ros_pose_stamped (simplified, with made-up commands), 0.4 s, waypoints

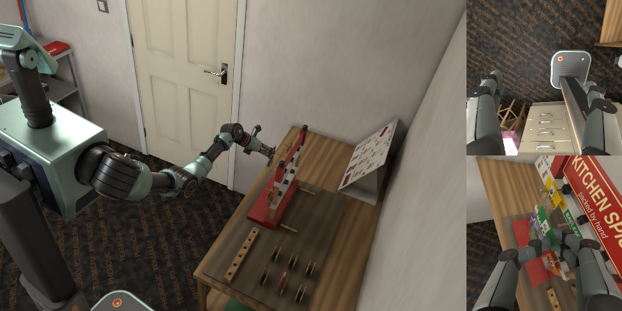R 763 -341 310, 60 -44 -67, -24 -90 37, 0, tips 0 2 140, 12 17 147, -12 15 147. L 243 256 185, 0 4 -100, -5 -100 -4, 126, tips 0 75 145, 12 -74 147, -12 -74 147. Base. Camera -326 -819 1329, 64 39 -66, 55 -83 5
right_pose: {position: {x: 0.7627, y: -0.3405, z: 0.3104}, orientation: {x: 0.913, y: -0.049, z: 0.339, w: 0.223}}
right_gripper: {position: 0.0000}
right_thumb: {thumb_x: 0.0000, thumb_y: 0.0023, thumb_z: 0.1397}
right_index: {index_x: 0.0115, index_y: 0.0167, index_z: 0.1468}
right_middle: {middle_x: -0.0115, middle_y: 0.0152, middle_z: 0.1468}
left_pose: {position: {x: 0.2427, y: 0.2558, z: 0.1851}, orientation: {x: -0.999, y: 0.024, z: 0.001, w: 0.022}}
left_gripper: {position: 0.1261}
left_thumb: {thumb_x: 0.0000, thumb_y: 0.0751, thumb_z: 0.1454}
left_index: {index_x: 0.0115, index_y: -0.0741, index_z: 0.1465}
left_middle: {middle_x: -0.0115, middle_y: -0.0741, middle_z: 0.1465}
base: {forward: 0.0000, left: 0.0000, turn_left: 0.000}

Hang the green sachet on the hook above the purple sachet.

right_pose: {position: {x: 0.7612, y: -0.3497, z: 0.3101}, orientation: {x: 0.910, y: -0.048, z: 0.343, w: 0.229}}
right_gripper: {position: 0.0004}
right_thumb: {thumb_x: 0.0000, thumb_y: 0.0042, thumb_z: 0.1388}
right_index: {index_x: 0.0115, index_y: 0.0138, index_z: 0.1457}
right_middle: {middle_x: -0.0115, middle_y: 0.0105, middle_z: 0.1458}
left_pose: {position: {x: 0.2425, y: 0.2557, z: 0.1852}, orientation: {x: -0.999, y: 0.024, z: 0.000, w: 0.022}}
base: {forward: -0.0001, left: 0.0000, turn_left: 0.000}
